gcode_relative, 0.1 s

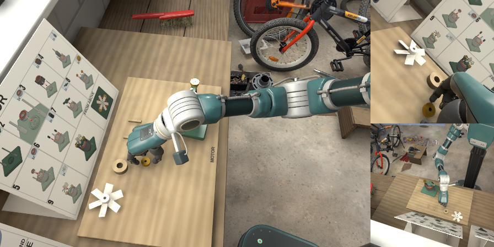R 577 -10 27, 0 1 -100, 89 45 1, 21, tips 15 22 124, 15 71 125, 6 44 74, -10 40 66, -21 39 60. Camera 365 280 721, 19 -53 -83, -93 -37 3

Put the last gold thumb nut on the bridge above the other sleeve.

G91 G1 X0.6 Y0.3 Z0.8 A0.0 B0.0 C0.0 S17.0
M100 (thumb) -0.1 5.1 0.0
M100 (index) 0.1 -5.1 -0.1
